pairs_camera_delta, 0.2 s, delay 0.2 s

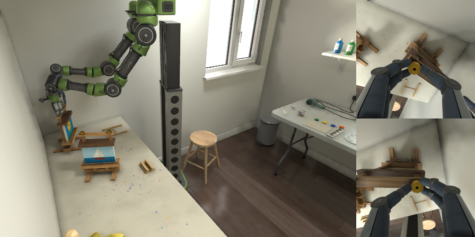R -821 -103 1555, -2 88 48, -34 -45 82, 16, tips 0 -16 144, 12 17 146, -12 17 146. L -790 -36 1432, -1 89 46, -74 -32 60, 16, tips 0 16 144, 12 -17 146, -12 -16 146. Base. Camera 955, 1 -88 -47

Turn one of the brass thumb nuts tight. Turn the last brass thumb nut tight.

R: position x=-3 y=+0 z=+0 rotation rx=-1.3 ry=+51.0 rz=+27.4 grip=-15 thumb thumb_x=+0 thumb_y=+8 thumb_z=-3 index index_x=+0 index_y=-7 index_z=-2 middle middle_x=+0 middle_y=-9 middle_z=-3 | L: position x=+3 y=-1 z=+0 rotation rx=-0.3 ry=+52.0 rz=+28.3 grip=-15 thumb thumb_x=+0 thumb_y=-8 thumb_z=-3 index index_x=+0 index_y=+8 index_z=-3 middle middle_x=+0 middle_y=+7 middle_z=-2 | base forward=+0 left=+0 turn_left=+0.0
